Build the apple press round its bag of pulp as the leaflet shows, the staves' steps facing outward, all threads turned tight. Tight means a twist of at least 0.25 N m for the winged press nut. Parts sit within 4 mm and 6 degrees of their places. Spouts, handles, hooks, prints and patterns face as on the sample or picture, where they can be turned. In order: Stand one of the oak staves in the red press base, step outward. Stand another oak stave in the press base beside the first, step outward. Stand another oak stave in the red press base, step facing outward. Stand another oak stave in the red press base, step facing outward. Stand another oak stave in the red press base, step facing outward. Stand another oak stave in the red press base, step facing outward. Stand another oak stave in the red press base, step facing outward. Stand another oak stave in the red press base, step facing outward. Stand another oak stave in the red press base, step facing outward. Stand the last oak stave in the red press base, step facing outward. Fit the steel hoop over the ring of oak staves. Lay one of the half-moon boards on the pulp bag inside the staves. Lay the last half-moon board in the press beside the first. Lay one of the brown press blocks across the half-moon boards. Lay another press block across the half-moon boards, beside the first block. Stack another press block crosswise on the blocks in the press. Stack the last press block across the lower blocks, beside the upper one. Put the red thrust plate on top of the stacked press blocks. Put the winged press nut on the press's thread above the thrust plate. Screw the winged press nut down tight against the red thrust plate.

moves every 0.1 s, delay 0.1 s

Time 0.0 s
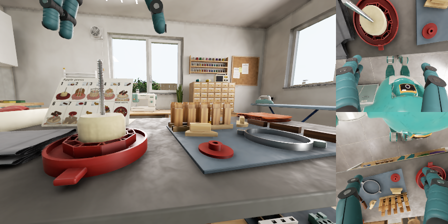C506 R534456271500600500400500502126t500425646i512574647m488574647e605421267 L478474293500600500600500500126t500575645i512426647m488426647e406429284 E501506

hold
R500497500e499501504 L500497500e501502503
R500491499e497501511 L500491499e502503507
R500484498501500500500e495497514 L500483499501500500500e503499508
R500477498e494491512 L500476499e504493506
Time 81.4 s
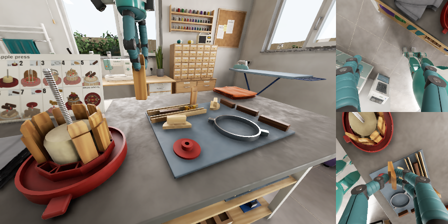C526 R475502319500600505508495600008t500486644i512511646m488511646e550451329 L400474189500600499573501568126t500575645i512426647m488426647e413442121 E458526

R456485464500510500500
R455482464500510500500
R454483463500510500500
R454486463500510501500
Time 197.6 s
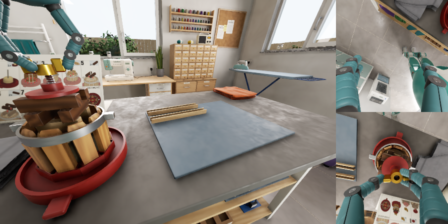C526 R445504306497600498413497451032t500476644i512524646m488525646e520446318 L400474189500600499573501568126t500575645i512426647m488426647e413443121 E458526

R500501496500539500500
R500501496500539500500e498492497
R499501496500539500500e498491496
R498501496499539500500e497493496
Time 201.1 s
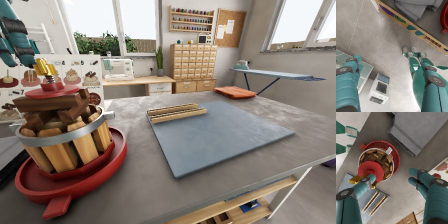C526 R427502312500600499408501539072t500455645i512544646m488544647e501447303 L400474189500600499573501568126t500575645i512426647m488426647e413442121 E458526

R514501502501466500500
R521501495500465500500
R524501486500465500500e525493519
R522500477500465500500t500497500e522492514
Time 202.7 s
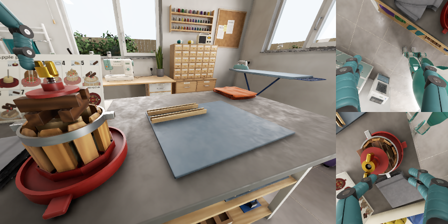C526 R438503295500600500507500400069t500458646i512544646m488544647e510449312 L400474189500600499573500568126t500575645i512426647m488426647e413443121 E458526

R529501520500466500500t500497499e529501520
R533502514500466500500
R535499507500466500500t500497499
R532500499500470499500
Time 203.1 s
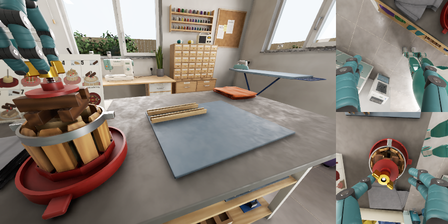C526 R451504301500600500555500417073t500454645i512544646m488544647e523450321 L400474189500600499573500568126t500575645i512426647m488426647e413442121 E458526

R525500490500475499500
R513501482500485499500
R502501478t500503501
R492501478500500500500
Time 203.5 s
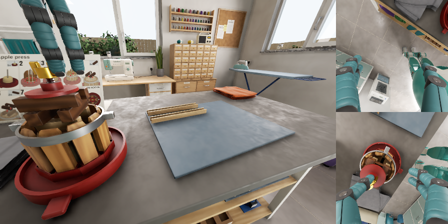C526 R458504295500600500573500432075t500452645i512544646m488544647e526450322 L400474189500600499573501568126t500575645i512426647m488426647e413442121 E458526

R485501481t500504501e482496491
R479501489t500504500
R476501497t500502500
R478500507
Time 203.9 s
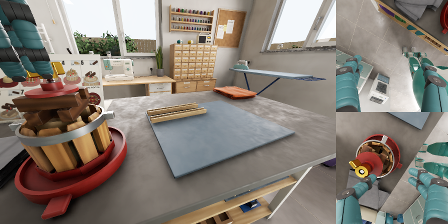C526 R450504290500600500573500432069t500458645i512544646m488544647e518450318 L400474189500600499573501568126t500575645i512426647m488426647e413442121 E458526

R482501515
R489501521t500497500
R497501524t500496500
R507500523t500495500
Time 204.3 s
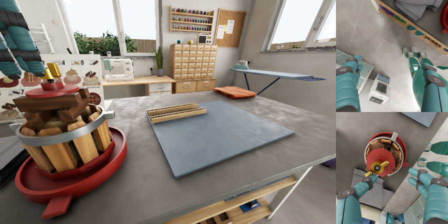C526 R445504298500600500573500432069t500458645i512544646m488544647e516451318 L400474189500600499573501568126t500575645i512426647m488426647e413442121 E458526

R515500519
R520500512t500496500
R523501504e521497509
R522501494e519495507
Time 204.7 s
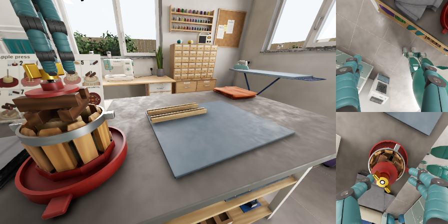C526 R452504303500600500573500432075t500452645i512544646m488544647e524451322 L400474189500600499573500568126t500575645i512426647m488426647e413442121 E458526

R519500487t500501500
R512501480t500503500
R504501477t500504500
R495500477t500505500
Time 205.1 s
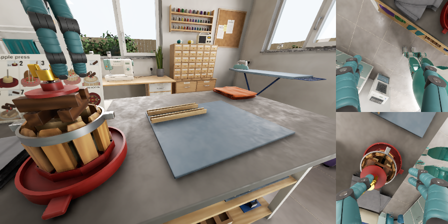C526 R458505296500600501573500432076t500451645i512544646m488544647e527450323 L400474189500600499573501568126t500575645i512426647m488426647e413442121 E458526

R487500479t500506500
R480501486t500505500
R476501495t500503500
R477501505
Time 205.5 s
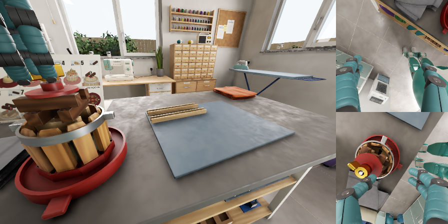C526 R450505290500600500573500431069t500458645i512544646m488544647e519451319 L400474189500600499573501568126t500575645i512426647m488426647e413442121 E458526

R481501512t500499500
R487501519t500497500
R495501523t500496500
R504501524t500495500e509499505
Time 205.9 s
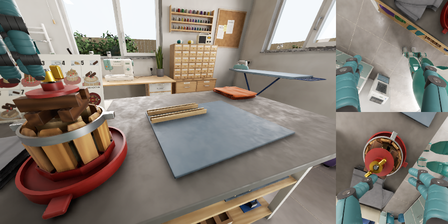C526 R445505297500600500573500432068t500459645i512544646m488544647e516452318 L400474189500600499573501568126t500575645i512426647m488426647e413442121 E458526

R512500521t500495500e515497508
R519500515t500495500
R523501507
R523500497
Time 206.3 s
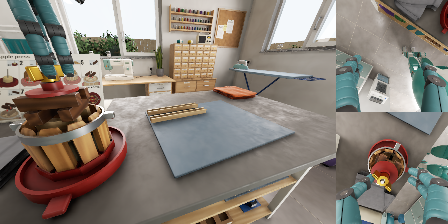C526 R452506303500600500573500432075t500452645i512544646m488544647e524451322 L400474189500600499573500568126t500575645i512426647m488426647e413442121 E458526

R520500489
R514501482t500503501
R507501477
R498501476t500505501
